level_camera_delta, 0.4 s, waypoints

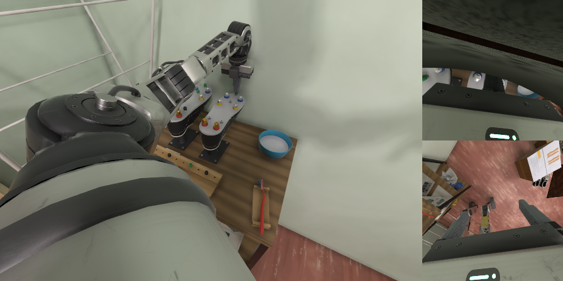R 431 263 -131, 0 100 0, 53 0 -85, 110. L 105 339 658, 9 98 19, 90 0 -44, 0. Base. Head 58 44. Camera 526, 0 70 72, 100 0 0

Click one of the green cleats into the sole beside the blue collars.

R500500500 L500497500500500500520 B500500500
